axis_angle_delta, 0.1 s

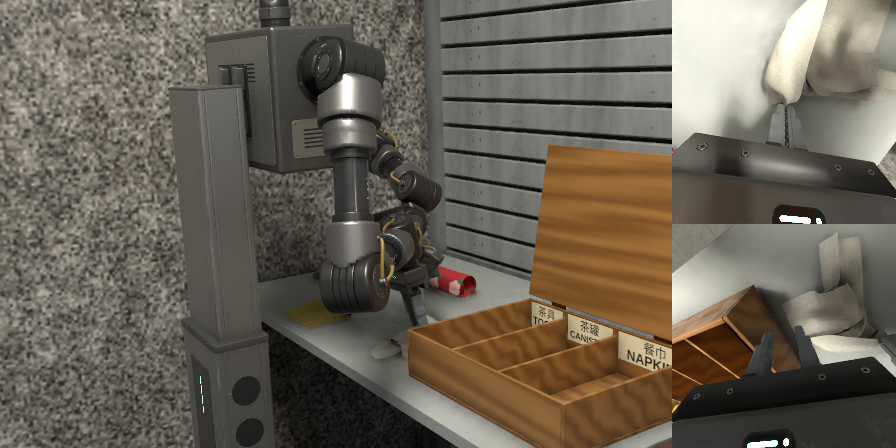R 239 -200 94, 17 -18 -97, 20 97 -14, 30. L 334 -59 60, 8 -6 -100, -99 7 -8, 2. Base. Camera -636 -1492 639, 46 86 -21, 87 -48 -6

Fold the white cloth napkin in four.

right position: 0.0 0.0 0.0
left position: 0.1 0.0 0.2; rotation: -0.81 -0.54 0.23 0.1; gripper: 0.0
base: 0.0 0.0 0.0
